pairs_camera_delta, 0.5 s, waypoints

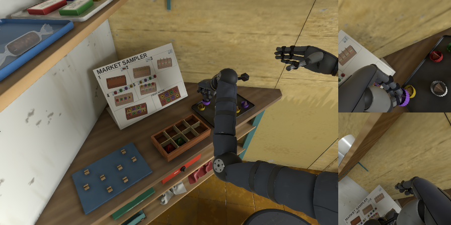R 386 -181 620, -97 7 25, 13 -70 70, 96, tips 15 -12 123, 21 106 124, 4 106 125, -13 107 122, -28 104 102. L 182 -70 889, -6 68 73, 31 71 -63, 0, tips 15 -41 124, 24 -52 126, 6 -53 125, -10 -41 61, -21 -40 55. Camera 693, -3 -71 -71

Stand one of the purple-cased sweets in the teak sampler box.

R: position x=+0 y=+0 z=+0 rotation rx=+0.0 ry=+0.1 rz=+0.0 | L: position x=-76 y=+104 z=-92 rotation rx=+0.6 ry=-12.5 rz=-9.8 grip=+1 thumb thumb_x=+0 thumb_y=-3 thumb_z=-1 index index_x=+0 index_y=+2 index_z=-1 middle middle_x=+1 middle_y=+1 middle_z=-1 ring ring_x=+0 ring_y=+0 ring_z=+0 little little_x=+0 little_y=+0 little_z=+0
